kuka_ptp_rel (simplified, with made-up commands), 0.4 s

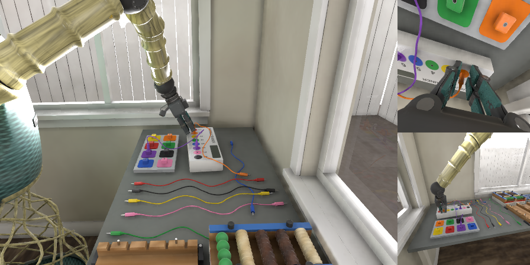R joints 123 -5 40 97 -84 -47 111, 773 120 83, 41 -14 -90, 31 95 -1, 21. Torso joints 585. Camera 391 -962 574, 34 85 -41, 93 -38 -2

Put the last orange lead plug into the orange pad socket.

PTP_REL {A1 1.14, A2 1.38, A3 1.50, A4 0.32, A5 1.59, A6 -1.24, A7 -2.02}
